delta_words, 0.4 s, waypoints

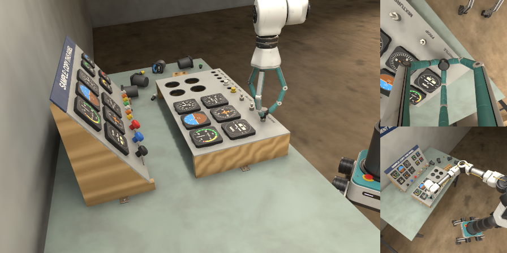R 192 469 818, 0 100 -4, 53 -3 -85, 24, tips 0 -19 197, 17 9 198, -15 9 198. Base. Camera 1392, -4 53 85, 100 8 0

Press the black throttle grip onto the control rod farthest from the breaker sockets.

R right 1 down 4 tipaway 0 open 27t500539482i451470470m548473471 B500500500
